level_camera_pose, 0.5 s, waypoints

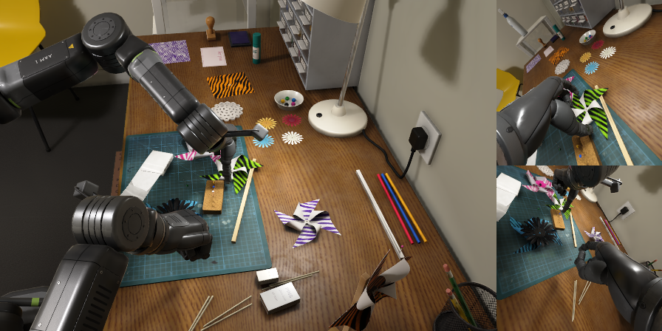R -113 615 439, 0 100 0, 68 0 74, 0, tips 33 78 94, 29 110 121, 5 40 64, -10 37 59, -22 38 55. L -42 668 737, 9 99 6, -9 6 -99, 51, tips 15 -1 125, 15 -92 125, 6 -44 74, -10 -40 66, -21 -40 60. Camera 1454, 0 68 74, 100 0 0
R472654360500600500568500574000t500500500i500500500m500500500r500500500l500500500 L489667434509599506491506401051t500500500i500500500m500500500r500500500l500500500

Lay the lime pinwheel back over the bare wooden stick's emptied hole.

Ri500499501m501501500 L489671434509599506491506401051m500499501
